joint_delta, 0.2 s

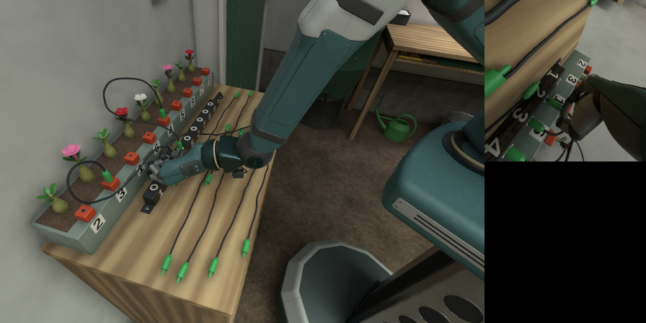R joints -48 50 111 -55 -82, 520 465 922, 94 16 -30, -18 98 -7, 0, tips 18 38 107, 19 51 108, 7 45 62. Torso joints 657. Base. Camera 112 580 1335, 50 -47 -72, -64 -77 6

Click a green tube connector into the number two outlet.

R500509495497500500t501508496i501493496m500499501 B500500500
